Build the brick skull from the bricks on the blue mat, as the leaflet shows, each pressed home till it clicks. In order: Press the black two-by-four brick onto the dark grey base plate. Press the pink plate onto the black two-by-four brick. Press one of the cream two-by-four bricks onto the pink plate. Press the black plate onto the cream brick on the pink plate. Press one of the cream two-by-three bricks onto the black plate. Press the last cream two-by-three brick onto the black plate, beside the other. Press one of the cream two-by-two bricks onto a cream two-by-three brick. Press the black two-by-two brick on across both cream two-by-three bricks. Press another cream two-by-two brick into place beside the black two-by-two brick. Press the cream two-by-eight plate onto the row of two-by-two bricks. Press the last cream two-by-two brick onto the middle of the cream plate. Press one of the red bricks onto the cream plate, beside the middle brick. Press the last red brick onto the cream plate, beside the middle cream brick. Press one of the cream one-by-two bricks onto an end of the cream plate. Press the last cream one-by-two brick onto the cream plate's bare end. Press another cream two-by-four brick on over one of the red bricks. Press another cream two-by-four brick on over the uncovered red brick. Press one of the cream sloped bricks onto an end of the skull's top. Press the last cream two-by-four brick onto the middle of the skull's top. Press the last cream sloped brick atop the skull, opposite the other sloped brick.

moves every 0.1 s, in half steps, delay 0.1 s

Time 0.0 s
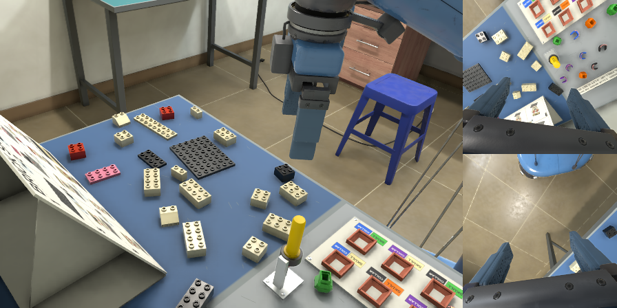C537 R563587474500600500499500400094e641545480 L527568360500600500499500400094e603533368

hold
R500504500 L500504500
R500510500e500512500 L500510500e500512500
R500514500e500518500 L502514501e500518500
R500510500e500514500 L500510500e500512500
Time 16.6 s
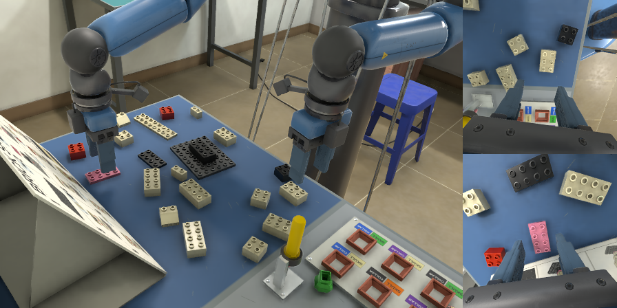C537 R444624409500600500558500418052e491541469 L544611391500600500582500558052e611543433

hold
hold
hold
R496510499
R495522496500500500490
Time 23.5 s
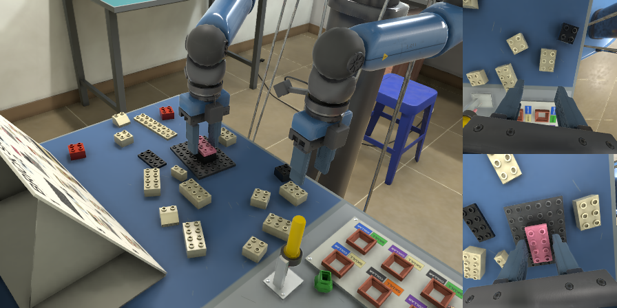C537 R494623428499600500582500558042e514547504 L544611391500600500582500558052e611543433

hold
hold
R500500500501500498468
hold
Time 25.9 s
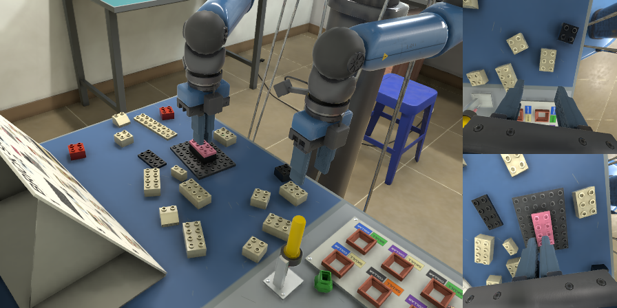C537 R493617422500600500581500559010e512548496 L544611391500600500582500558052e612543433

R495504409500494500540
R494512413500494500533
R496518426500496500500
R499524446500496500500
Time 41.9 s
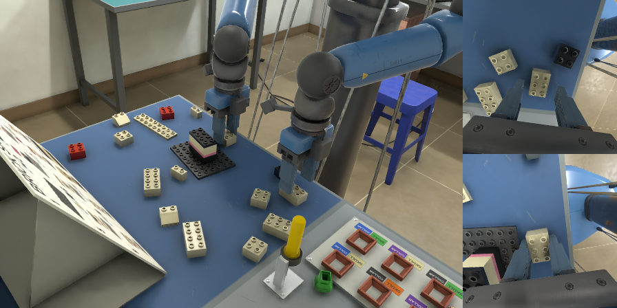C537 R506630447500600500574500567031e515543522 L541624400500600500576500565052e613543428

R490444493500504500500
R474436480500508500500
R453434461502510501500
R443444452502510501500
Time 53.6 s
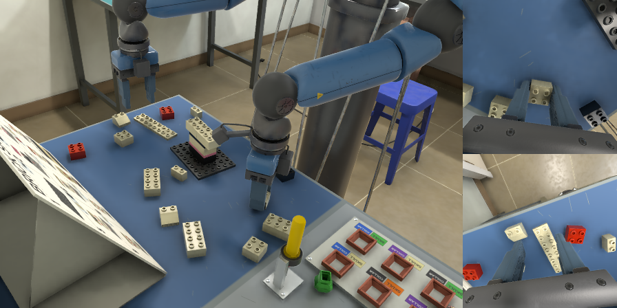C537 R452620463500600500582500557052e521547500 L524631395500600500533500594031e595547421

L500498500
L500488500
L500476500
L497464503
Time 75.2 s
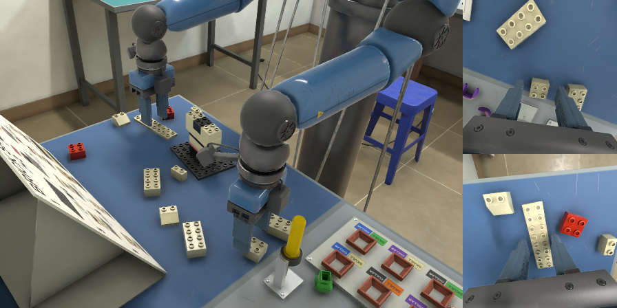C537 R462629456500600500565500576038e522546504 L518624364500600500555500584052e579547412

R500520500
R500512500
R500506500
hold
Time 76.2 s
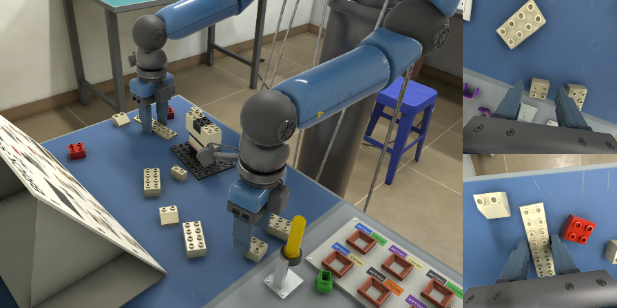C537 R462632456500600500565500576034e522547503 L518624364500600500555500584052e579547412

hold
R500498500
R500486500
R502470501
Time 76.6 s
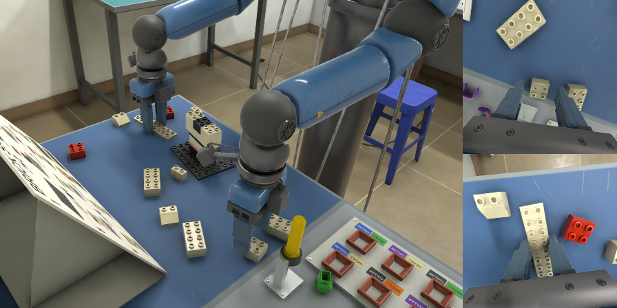C537 R462631456500600500565500576031e522547503 L518624364500600500555500584052e579547412

R502450499
R505434497
R512420489501502498500
R523412478501506498500
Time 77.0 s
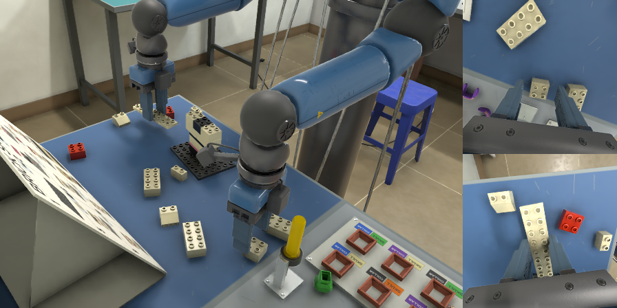C537 R463620456500600500565500576031e524546506 L518624364500600500555500584052e579547412

R540418464500510500500
R554430451500512500500
R565446442501512498500
R571462435501512498500
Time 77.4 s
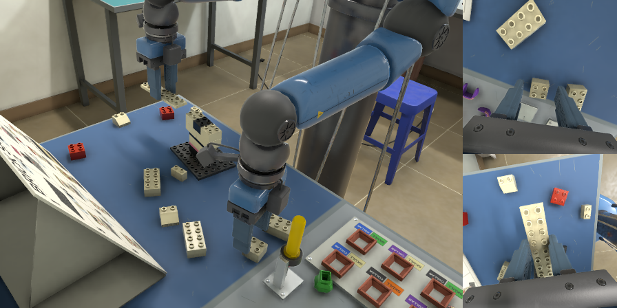C537 R473603447499600500571500570031e522546510 L518624364500600500555500584052e579547412

R574476432501514498500
R574490430499514498500
R563510441498514499500
R548524456498512499500
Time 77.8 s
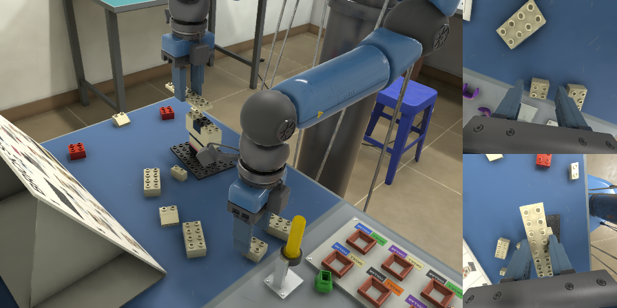C537 R488599433500600500577500563031e515547507 L518624364500600500555500584052e579547412

R529528473499510498500
R512524489501508498500
R502516499500506500500
hold
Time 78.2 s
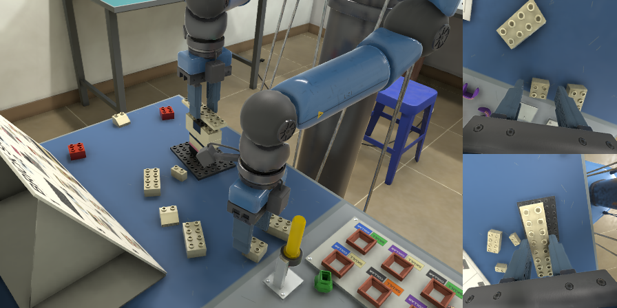C537 R493604428500600501582500557031e514547505 L518624364500600500555500584052e579547412

R500500500
hold
hold
hold
R500508500
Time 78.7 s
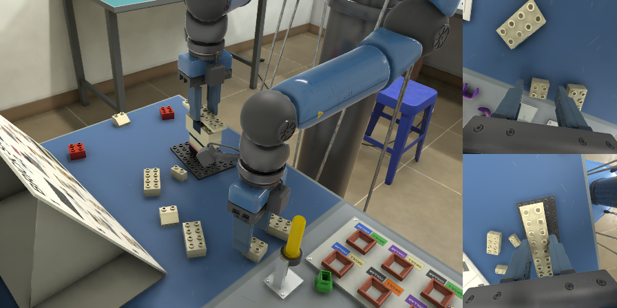C537 R493605428500600500582500557031e514547505 L518624364500600500555500584052e579547412

R500516500
R500514500
R500510500
R500510500
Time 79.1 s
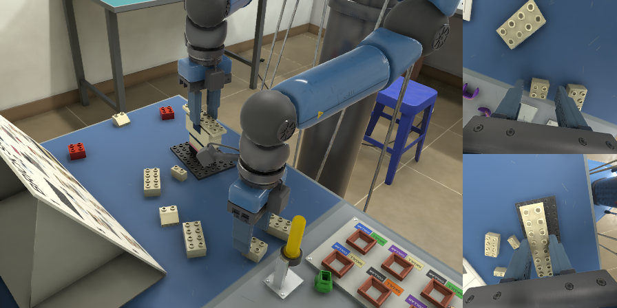C537 R493607428500600500582500557031e514547505 L518624364500600500555500584052e579547412

R502516501
R502522501
R500528500
R500530500
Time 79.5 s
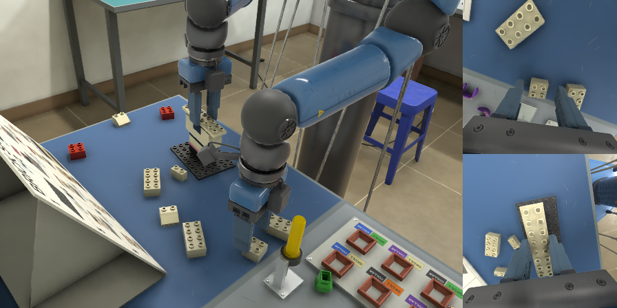C537 R493608428499600500582501557031e514547505 L518624364500600500555500584052e579547412

hold
hold
R502512501501500498510 L500506500
R502504501501500498511 L504510501500500500490
R502502501 L504516499
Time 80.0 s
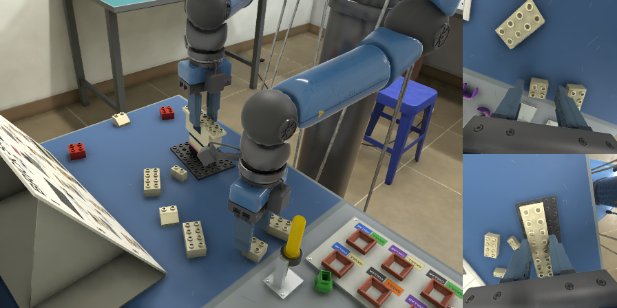C537 R493608428500600500582500557031e514547505 L518625364500600500555500584052e580547412

L504520495
L504522495
L504520495
L501516496
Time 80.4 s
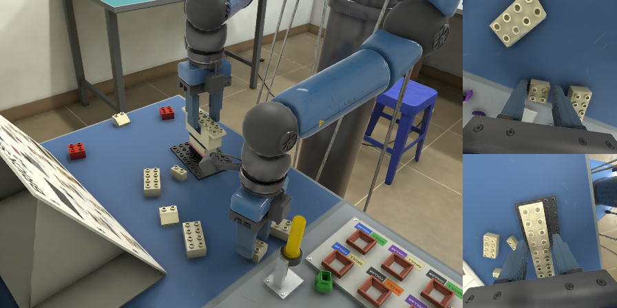C537 R494609428500600500582500557042e514547505 L519629363500600500555500584042e579547411

L499512498
hold
hold
L500500500500500500460
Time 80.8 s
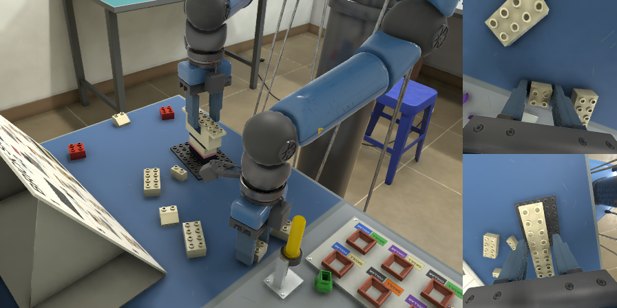C537 R493609428500600500582500557042e514547505 L519631363500600500555500584042e578547411

L502500501500500500460
L500500500500500500460
L500500500
L500500500500500500469
hold
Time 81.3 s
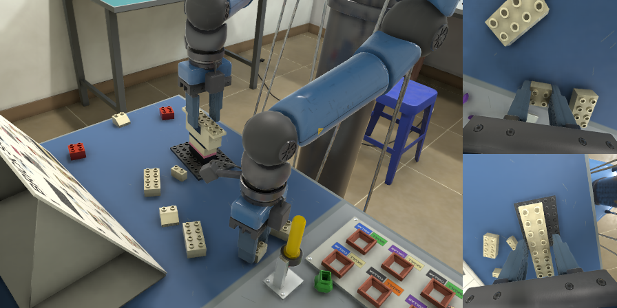C537 R494609428500600500582500557042e514547505 L519631363500600500555500584031e578547411

R500498500 L500496500
R500484500 L500486500
R496472499 L499472502
R477468500 L497456510
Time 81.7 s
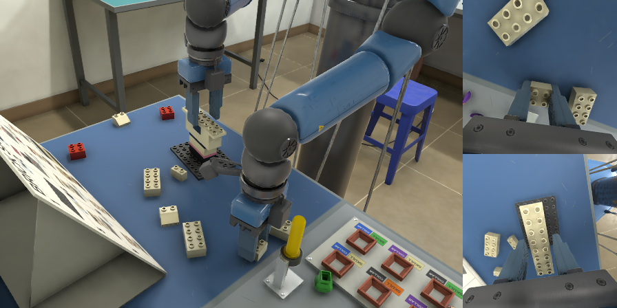C537 R493605428500600500582500557042e514547505 L519628363500600500555500584031e579547411

R454474499500502500510 L493446523
R428490496500506500500 L483442545500504500500
R408508494500506500500 L474442563500508500500
R398520494499506502500 L470446575501510498500
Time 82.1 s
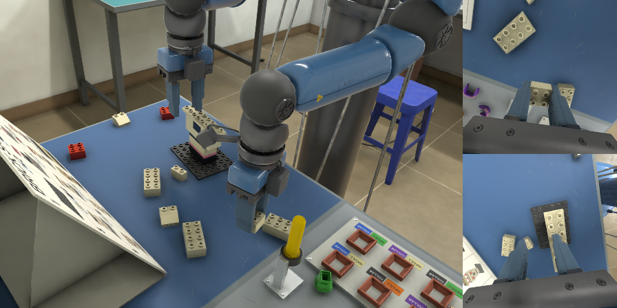C537 R476604427501600500584499554042e513547499 L515614374500600499558501582031e583547415

R395524495499506502500 L469450580502512499500
R397528495501506502500 L468456582502514501500
R400530494501506502500 L467462584502514501500
R402530495500506500500 L467466586502514501500
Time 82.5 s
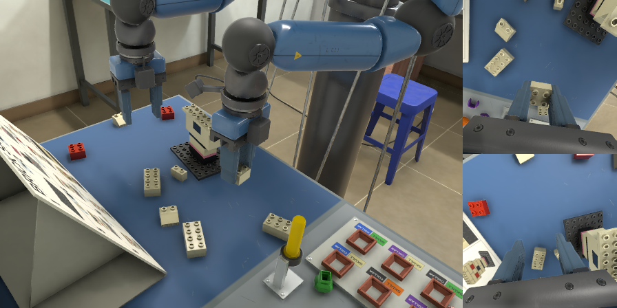C537 R456609426500600500586500551052e506547488 L509606390500600499565500576031e584547417

R402532495500506500500 L464468588500516500500
R402534495499504502500 L464472589500514500500
R404538495499504502500 L463478591502514501500
R418538497499506502500 L463486591502514499500
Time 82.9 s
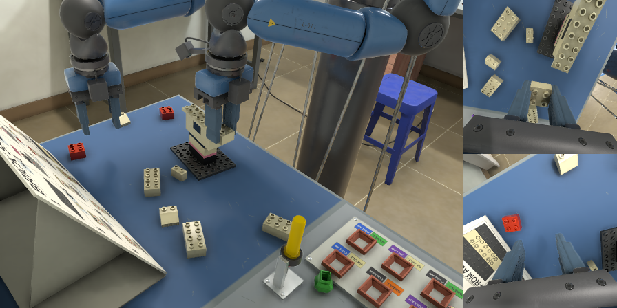C537 R435617425501600500588499547052e493544478 L501600409500600499573501569031e580547417

R438536497501506502500 L464492589502514499500
R461530497501506502500 L469500579502514501500
R482522499 L475510564500514500500
R494510500 L486516542500512500500
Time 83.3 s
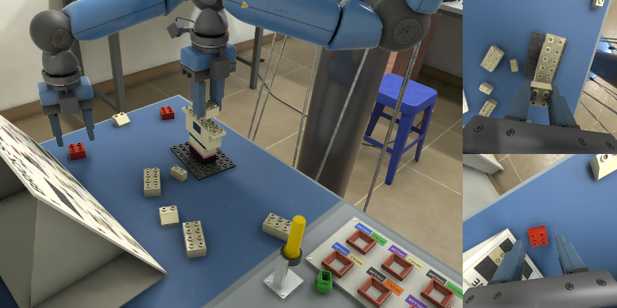C537 R425624424500600501590499544052e484540473 L494600426501600499580500560031e573547419

R500502500 L494516521502508501500
L498510508501504502500
hold
L498500499500502500500
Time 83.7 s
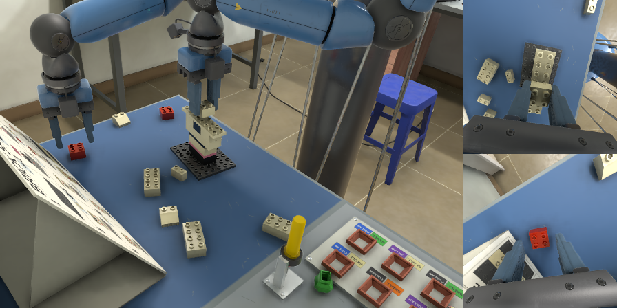C537 R425624424500600500590500544052e484540473 L493602429500600500582500557031e573546419

hold
hold
L500508500
L498516499
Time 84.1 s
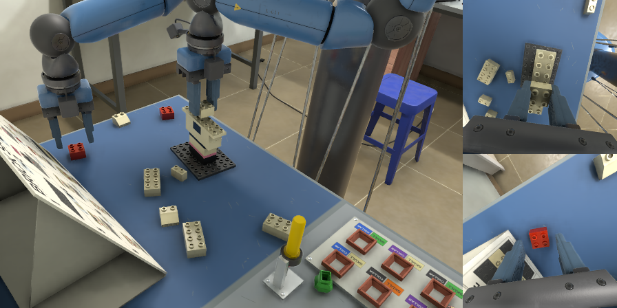C537 R425624424500600500590500544052e484540473 L493603429500600500582500557031e572546419

L498514499
L500510500
L500510500
L500514500
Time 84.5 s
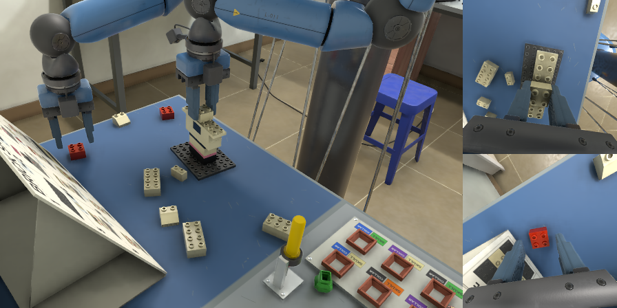C537 R426624424500600500590500544052e484540473 L492605429500600500583500557031e572546419

L500522500
L502526501
L502528499
hold
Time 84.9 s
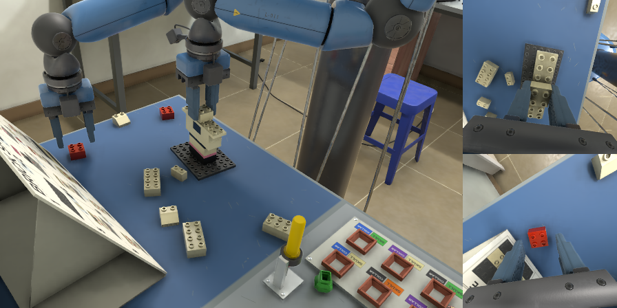C537 R426624424500600500590500544052e484540472 L492605429500600500583500556031e571546419

hold
L502514499
L502502501
L504500501
L504502501
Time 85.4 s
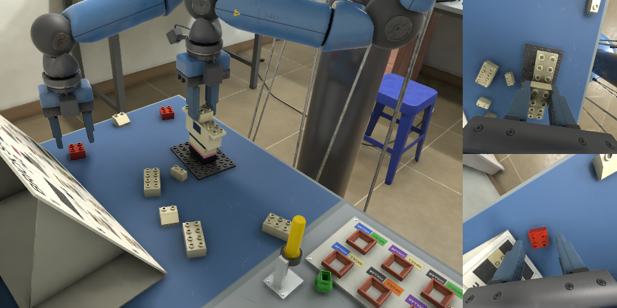C537 R425624424500600500590500544052e484541473 L492605429500600500582500557031e572547419

hold
hold
hold
L500504500
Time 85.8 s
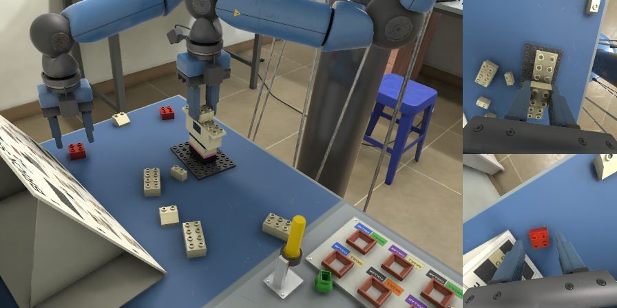C537 R425624424500600500590500544052e484540473 L493605429500600500582501557031e572546419

L500508500
L500512500
L500518500
L500520500
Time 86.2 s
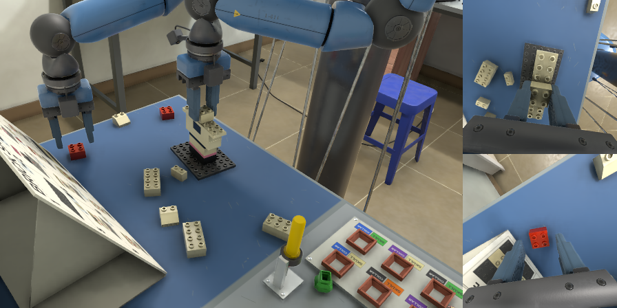C537 R426624424500600500590500544052e484540473 L493606429500600500582500557031e572546419

hold
hold
R496502499
hold
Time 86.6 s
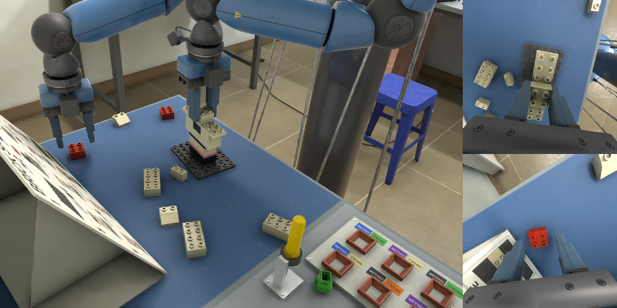C537 R426624424500600500590500544052e484540472 L493606429499600500582501557031e572546419

R498502499 L500518500501500498510
R498510499 L500510500501500498507
R496520499498500499490 L500504500498500499511
R496526499 L500500500
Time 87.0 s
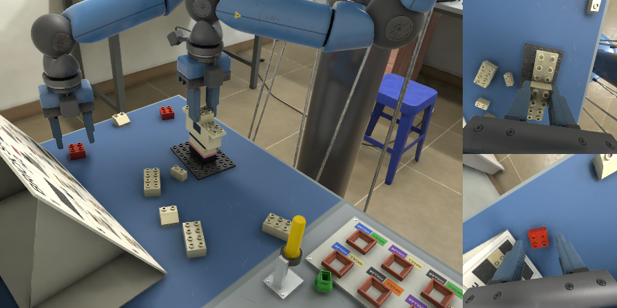C537 R426625424500600500590500544052e483540472 L493607429500600500582500557041e572547419

R499528502 L500496500500500500500
R502522501
R502514501
R500506500 L500498500
